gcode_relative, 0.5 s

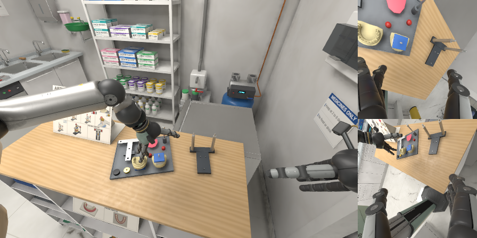R 393 -186 364, 20 64 -74, 42 -74 -52, 126, tips 0 -75 145, 23 74 147, 0 74 147, -23 74 147. L 546 198 205, 32 -28 -91, 51 -75 41, 126, tips 0 76 145, 23 -103 129, 0 -74 147, -23 -103 129. Base. Camera 138 20 694, 76 19 -62, 24 -97 0

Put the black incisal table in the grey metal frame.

T1 G91 G1 X-0.1 Y-0.3 Z0.0
T2 G91 G1 X17.1 Y39.1 Z-19.0 A15.7 B-1.1 C4.0 S126.1
